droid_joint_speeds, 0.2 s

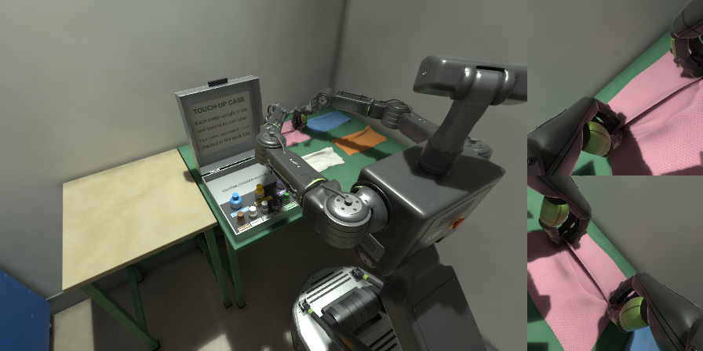R joints 82 21 -82 51 76 -51 10, 702 -136 815, 1 3 -100, 93 36 2, 8, tips 16 42 121, 21 59 124, 4 70 125, -12 61 122, -28 63 109. L joints 88 4 -97 45 61 -60 52, 701 48 815, 2 6 -100, -100 -4 -2, 8, tips 16 -42 121, 21 -68 125, 5 -62 125, -12 -60 122, -28 -62 109. Torso joints 296. Base. Camera -174 530 1497, 65 -34 -68, -47 -88 -1

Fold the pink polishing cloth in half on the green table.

[0.01, 0.00, 0.00, 0.00, 0.00, -0.01, 0.00, 0.96, 0.000, 0.000, 0.000, 0.000, 0.000, 0.000, 0.000, 0.000, 0.000, 0.000, 0.000, 0.000, 0.000, 0.000, 0.000, 0.00, 0.00, 0.00, 0.00, 0.00, -0.01, 0.00, 1.00, 0.000, 0.000, 0.000, 0.000, 0.000, 0.000, 0.000, 0.000, 0.000, 0.000, 0.000, 0.000, 0.000, 0.000, 0.000, 0.000, 0.000, 0.000, 0.00]
